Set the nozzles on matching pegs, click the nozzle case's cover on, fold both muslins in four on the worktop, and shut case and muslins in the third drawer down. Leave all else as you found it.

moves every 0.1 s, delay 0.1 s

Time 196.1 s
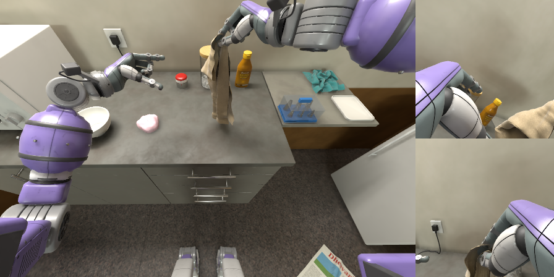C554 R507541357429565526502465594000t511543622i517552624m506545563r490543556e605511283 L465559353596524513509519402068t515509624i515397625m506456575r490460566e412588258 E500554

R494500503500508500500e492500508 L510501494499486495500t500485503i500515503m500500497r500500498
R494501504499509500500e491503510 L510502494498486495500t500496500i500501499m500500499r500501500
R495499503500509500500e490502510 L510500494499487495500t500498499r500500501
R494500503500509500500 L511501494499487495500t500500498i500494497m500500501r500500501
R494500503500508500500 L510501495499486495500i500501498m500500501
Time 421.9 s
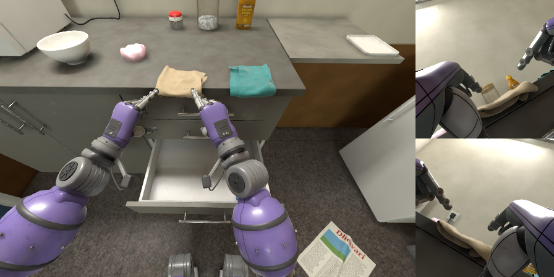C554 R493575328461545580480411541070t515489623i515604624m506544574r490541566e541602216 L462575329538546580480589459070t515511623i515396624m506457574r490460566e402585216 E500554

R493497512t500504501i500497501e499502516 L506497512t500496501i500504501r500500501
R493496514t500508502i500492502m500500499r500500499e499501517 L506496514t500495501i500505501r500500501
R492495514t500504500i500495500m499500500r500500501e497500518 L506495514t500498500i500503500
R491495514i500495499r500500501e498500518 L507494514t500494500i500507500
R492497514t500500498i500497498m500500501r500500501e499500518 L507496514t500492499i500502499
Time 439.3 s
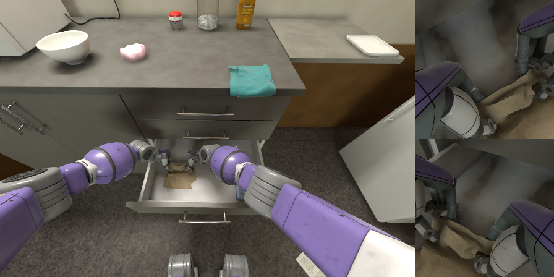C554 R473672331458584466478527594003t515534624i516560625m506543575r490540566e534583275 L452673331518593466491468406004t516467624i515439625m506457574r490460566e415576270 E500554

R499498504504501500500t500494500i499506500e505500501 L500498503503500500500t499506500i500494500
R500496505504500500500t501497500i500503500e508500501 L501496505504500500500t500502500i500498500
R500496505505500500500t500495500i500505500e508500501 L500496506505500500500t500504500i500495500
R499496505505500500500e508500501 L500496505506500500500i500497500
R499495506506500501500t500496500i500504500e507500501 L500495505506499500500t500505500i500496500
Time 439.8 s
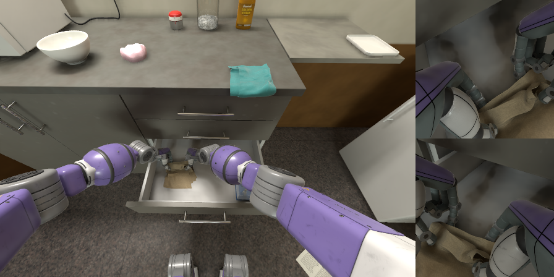C554 R473671333458586472478520596013t515527624i515567625m506543575r490540566e537583275 L452671333518595474491475404013t515473624i516433625m506457575r490460566e413576269 E500554

R500495505506500500500i500503500 L500495504506500500500t500503500
R500488501508500500500t500496500i499504500 L500488503508500500500t500504500i500496500
R499480498511500500500i500503500 L500480499511500500500
R499475497513500501500t500496500i500504500 L501475497513500500500t500504500i499496500
R499474497513500501500 L500474497513500500500
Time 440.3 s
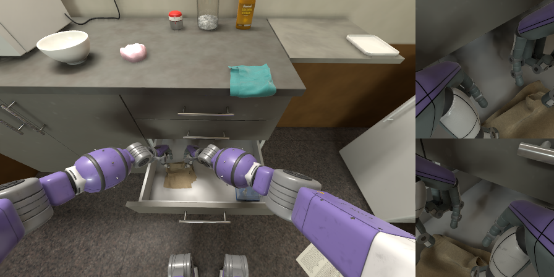C554 R472663335457590488478502597021t515522624i515572625m506543575r490540566e549586272 L452663335517598492491493401021t515478624i515428625m506457575r490460566e406576261 E500554

R500473495512500500500t500496500i500504500 L500473495512500500500t500504500i500497500
R500472493510500500500e519510484 L500472493510500500500e483497479
R500470492510500500500t500496500i500503500e517507486 L500471491509500500500t500504500i500496500e483495481
R500471492509500500500i500503500 L500472491509500500500e485495481
R499472491509500500500t501497500i500503500 L500472491509500499500t500503500i500497500
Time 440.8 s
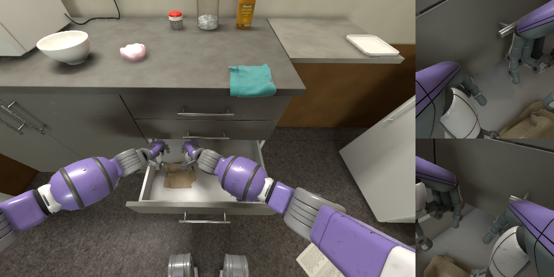C554 R472649332457590505478484596028t515517624i515577625m506543575r490540566e557591265 L453649332517598509491511401028t515483624i515423625m506457575r490460566e398575252 E500554

R499474491508500500500 L500474492508500499500i500498500
R500483495505500500500 L500483495505500500500
R500494499
hold
hold
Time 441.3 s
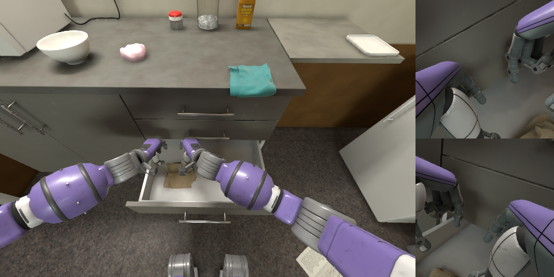C554 R473640330457590513478476594031t515515624i515579625m506543575r490540566e561593259 L453640330517597519491521403031t515485624i515421625m506457575r490460566e394573245 E500554

hold
hold
R506494497503500500500t500499500 L504494498503501499500t500501500
R514487495507500500500t500498500i500501500 L509487495506502499500t500502500i500499500
R522482492510500500500 L513481492509502498500
R526477491511500500500t500498500i500502500 L516477491512503497500t500502500i500498500
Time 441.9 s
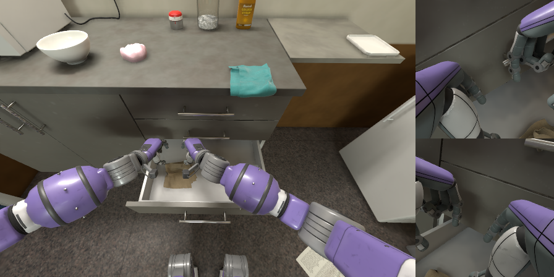C554 R478635328457588521478467592033t515514624i515580625m506543575r490540566e567594255 L456635328520594526490528405033t515486624i515420625m506457575r490460566e393574241 E500554

R529475490512500500500 L518476490513503497500
R530475491513500500500t500498500i500502500e529497477 L519475490513503497500t500502500i500498500
R529476493513500500500e528495479 L521475492512503497500
R529476494512500500500 L522476494511503498500i500498500
R530476496510501500500i500501500 L525476497511503498500i500499500e509510495
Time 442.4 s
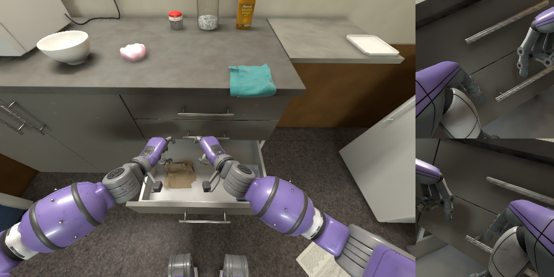C554 R492622325458582539478449583036t515512624i515582625m506543575r490540566e580593245 L466623325526586544487548413036t514488624i515418625m506457575r490460566e395578233 E500554

R532475498510501500500t500499500i500501500 L528475498511504498500t501501500i500499500
R531477500510501500500 L529476499510504498500i500499500
R530477500510501500500t500498500i500502500 L528477500509503499500t500502500
R530477500509501500500 L529476500510503499500i500499500
R530477500509502499500e519489483 L530476499510504498500i500499500
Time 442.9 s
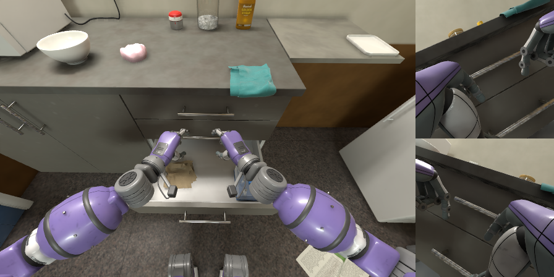C554 R509609325458573554479435573038t515510624i515583625m506543575r490540566e592588235 L481609325531576557483564425038t515490624i515417625m506457575r490460566e401584232 E500554

R531477500510502499500e516489482 L529476499510504498500i500499500
R531476500510501500500t500499500i500501500 L529476500510504499500t500501500i500498500
R531476500510501500500 L530476501510503499500e519511508
R530477500509501500500t500498500i500502500 L529476501509502498500t500502500i500498500
R531477502509501500500 L529477502509502499500
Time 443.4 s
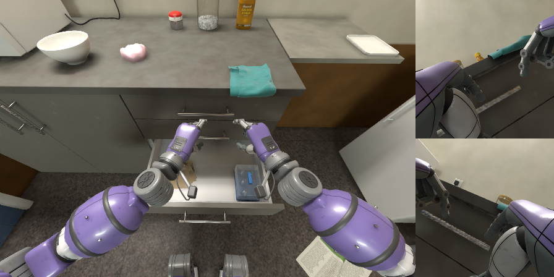C554 R525596325460563567480423561040t515509624i515585625m506543575r490540566e600583225 L497596325537563568480577439040t515491624i515415625m506457575r490460566e411591235 E500554

R532477504509501500500t500498500i500502500 L530477504509502499500t500502500i500498500
R531477505508500500500 L530478505508501500500i500499500
R530477506508500500500t500498500 L530477506507500500500t500502500i500498500e527508517
R530477507508501500500i500501500 L530478506507500500500i500499500e527506517
R530478507508501500500i500501500 L529479506508500500500i500499500e527505515
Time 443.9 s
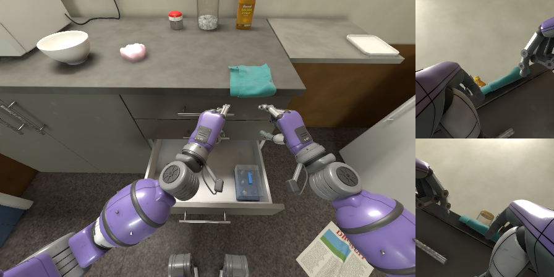C554 R542582328461552576480415548044t516506624i515587625m506543575r490540566e601581215 L513583328538552576480585452044t515494624i515412625m506457575r490460566e425596241 E500554

R524482505507500500500 L524482505506500500500
R516488503505500500500 L516488503504500500500
R508494502 L507494501
hold
L500500500
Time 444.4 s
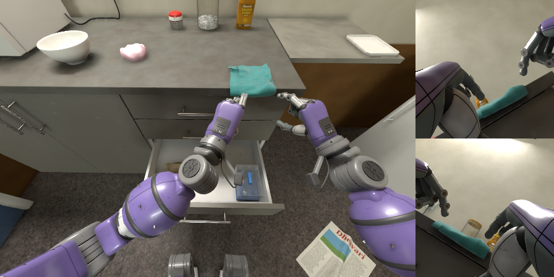C554 R552575330461545580480411540045t516506624i515588625m506543575r490540566e598583212 L522576330538546580480589459045t515494624i515412625m506457575r490460566e435598247 E500554

hold
R499500501 L500500501
R497499503 L501499504
R495497507t499499500i500501500 L503497507
R493495511 L505495511
R492494514 L506494514i500501500
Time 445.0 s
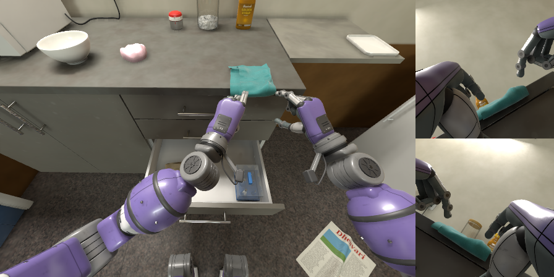C554 R550574332461545580480411540045t515505624i515588625m506543575r490540566e599583214 L523575332539546580480589459045t515494624i515412625m506457575r490460566e436597248 E500554

R491494515 L506493516
R490494515 L506493515t500499500
R491494515 L504495515
R494495516 L503496516i500502500
R496497518 L503497517i500501500e503494513
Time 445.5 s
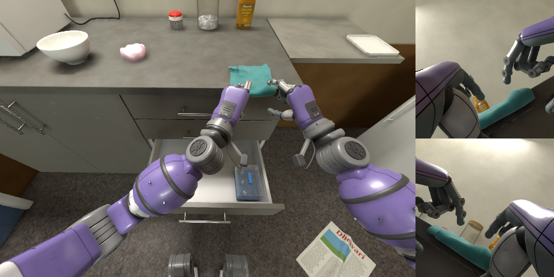C554 R546571340461545580480411540046t515505624i515588625m506543575r490540566e603580226 L526572340538546580480589459044t515494624i515413625m506457575r490460566e440595255 E500554

R498498519 L502498517t500499500i500501500e503494513
R499498515 L501500514e502496509
R499498509t500504500i500496500 L500499509t500497500i500503500e502497506
R500497503i500495500m500500499 L500497504t500497500i500504500m500500499e501498504
R501496500t501510500i501489500m500500497r500500498 L500495501t500491500i500509500m500500497r500500498e499498503
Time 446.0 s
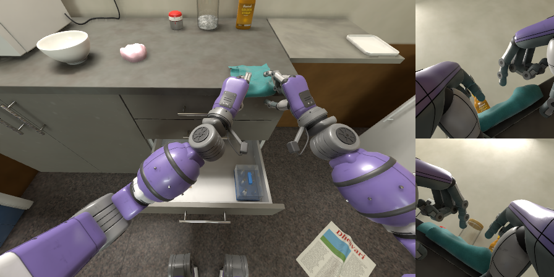C554 R545570348461545580480411541042t515508624i515585625m506543574r490540566e603579235 L527570347538546580480589459040t515491624i515416625m506457575r490460566e442593261 E500554

R501494498t500504500i500496500m500501500r501500500 L500494499t500496500i500503500m500499500r499500500e498498503
R500494498t500504500i500496500m500500501r501500500 L499494499t500496500i500504500r499500500e498498503
R500497499t500510499i500490499m500500499r500500499 L499497499t499500500i500499500m500500502r500500501e499499501
Rt500501500i500498500m500500501r499500500 Lt500501500i500499500e499500500
R500500500i500503500 Lt500501500
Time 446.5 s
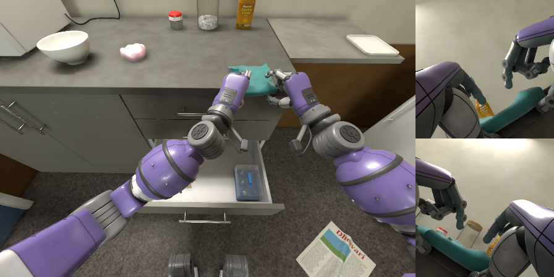C554 R545568347461545580480411540026t515518624i515574625m506544573r490540565e605577235 L527568347538546580480589459033t515486624i515421625m506456575r490460566e441592262 E500554

Rr500500501
hold
hold
Rt500503500i500498500 Lt500498500i500502500m500500499
Rt500510500i500491500m500500498r500500499 L500499500t501491499i501508499m500500498r500500499
R501499500t500503500i500498500m500500499r500500501 Lt500498500i500502500m500500499r501500500
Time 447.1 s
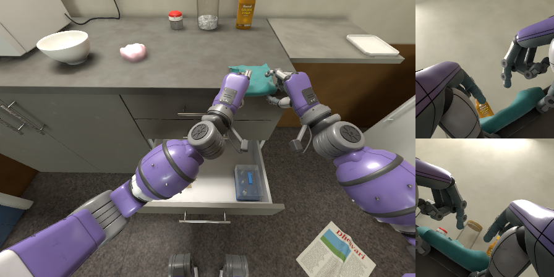C554 R545568347461545580480411540031t515515624i515579625m506544575r490540566e605577235 L527568347538546580480589459032t515486624i515421625m506456574r490460566e441592262 E500554

Rt500499500 Lt501490499i501509499m500500499r500500499
Rm500500501r500500501 Lt500502501i500497501m500500501r500500501
Rt500499500i500501500 Lt499500500i500500501
R500500499t500506500i500494500m499500500r500500499 L499500499
Rt500502500i500498500m499500500
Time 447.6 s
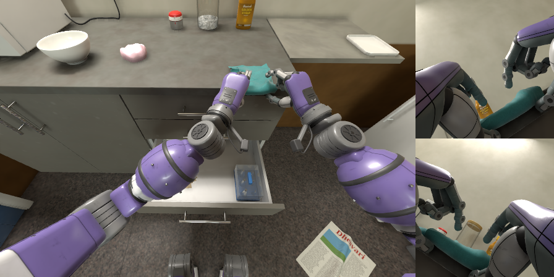C554 R545568347461545580480411540028t515518624i515577625m506544574r490540566e605577235 L527568347539546580480589459026t515482624i515425626m506456574r490460566e441592262 E500554

Rt500505500i500496500m500500499
Rt501511498i501490498m501500497r500500497 Lt500498500i499503499
Rt500500501i500500501m501500500r500500501 Lt501497500i500505499r500500499
R501500500t500506499i500494499m500500501r500500499 L500500499t501491499i501511498m500500498r500500498
Rt499495501i499503501r500500502 Lt500499500i500501500m499500500r500500499
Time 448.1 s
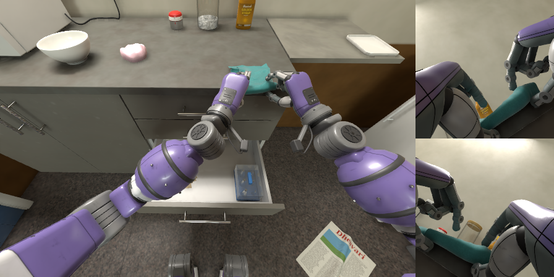C554 R545568347461545580480411540019t515524624i515571625m507544573r490540565e605577235 L526568347539546580480589459020t515478624i515430625m506457574r490460566e441592262 E500554

Li500497501r500500501
Rt500498501i500501501m500500501 Lt499501501i499497501m500500501r500500501
Rt500505499i500496499m500500501 Lt500498500i500503500
R500500499t500502500i500498500 L499500500t501491499i501511498m500500498r500500498
Lt500499500i500501500m500500501r499500500
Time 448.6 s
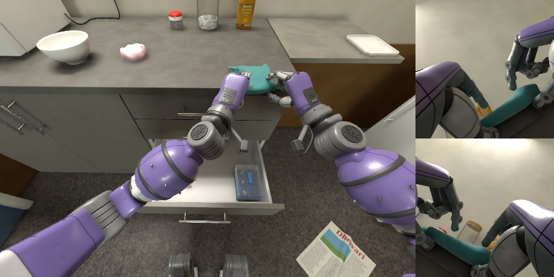C554 R545568347461545580480411540017t515525624i515569625m506543574r490540566e605577235 L526568347538546580480589459018t515477624i515431625m506457574r490460566e441592262 E500554

Lm500500501r500500501
Rt500502500i500498500 Lt499501501i499497501r500500501
Rt500504499i500496499 Lt500496499i500504499m500500499
R501499500t501510498i501490498m500500498r500500498 L500499499t500498500i500501500m500499500
Rt500502500i500498500m500500499r500500499 Lm500499500
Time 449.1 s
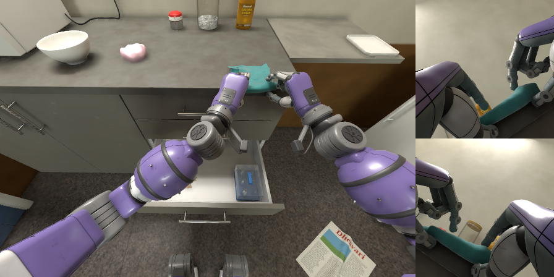C554 R545567347461545580480411540011t515528624i516566625m506543574r490540566e605577234 L526568346539546580480589459012t515473624i516434625m506457574r490460566e440592262 E500554

Rt501507499i501493499m500500498r500500498 Lt500499501i500501501m500500501
R500501499t501513496i502487496m500500497r500500497 L499501500t500498500i500503500
R500502499t501518494i502483494 L499502499t501492498i501509498m500500498r500500498
R500502499m500500497r500500497 Lt500496500i500504500m500500499r501500500
R501502499t501510497i501491497m500500497r500500497 L500502499t500495499i500505499r500500499
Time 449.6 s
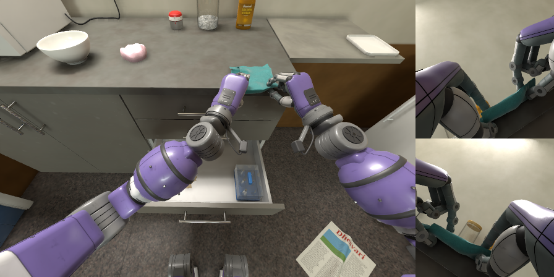C554 R546568346461545580480411540000t515539621i517555622m506543570r490540562e605577234 L526568346538546580480589459007t516469624i516438625m506456573r490460565e440592262 E500554

R501502499m500500497 L500502499t499502501i499499501m500500501r500500501
R501503499t502510497i502490497m500500497r500501497 L499502498t499498500i500504500
R500502499t502511496i502489496m500500497r500501497
R500502499t502512496i502488496m500500497 L499502499t500496500i501505500
R501502499m500500497r500501498 Lt500496500i500505500
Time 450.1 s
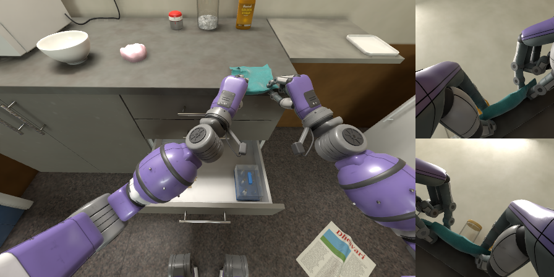C554 R546569346461545580480411540000t516539622i517555623m507544566r490541558e604578233 L526569345539546580480589459002t515466624i516442625m506456574r490460566e440593261 E500554

R501502499t501513495i502487495m500501498 L500502499i500504500
R500502499r500501499 Lt500496500i500505500
Rt501514495m500501499r500501499 Lt500496500i501505499
Rt502514495 Lt500496500i501507498
Lt500495500i501507498
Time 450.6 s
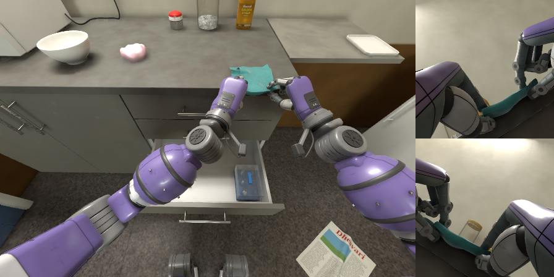C554 R546569345461545580480411540000t515539622i516555623m507545563r490543556e604579232 L526570345539546580480589459000t515463625i516447626m506456574r490460566e440593260 E500554

Ri503486495 Lt500493500i500502500
Rt502514495 Lt500492500
Lt500491499
Rt501515495i501485494 Lt501492497i502508498
Rt501516494 Lt502483494i503517494m500500498r500500498
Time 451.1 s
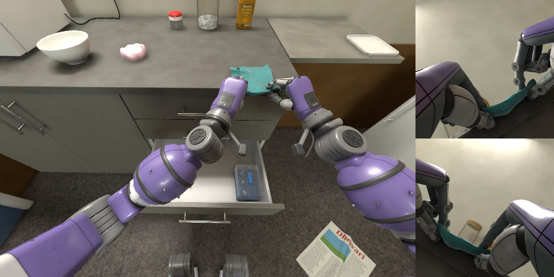C554 R546569345461545580480411540000t516539623i519555624m507545563r490543555e604579232 L526570345539546580480589459000t515461626i516445626m506456574r490460566e440593260 E500554

Lt502475491i504524490m500500497r500500497
Ri501484493 Lt502472490i504525489m500500497
Lm500500497r500500497
Rt502516494 Lm500500497r500500497
R500498500 L500499500m500500497
